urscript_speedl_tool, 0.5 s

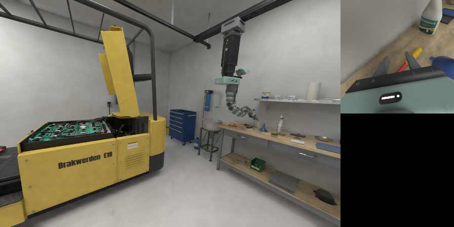R 1528 314 1957, 77 64 3, 3 1 -100, 54. Base. Camera 561, 1 14 99, 100 -5 0

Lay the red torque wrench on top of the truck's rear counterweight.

speedl(in_tool([-0.040, -0.017, 0.018, -0.55, 0.00, 0.47]), a=5)
rq_move(131)
set_base([0.000, 0.000, 0.000])
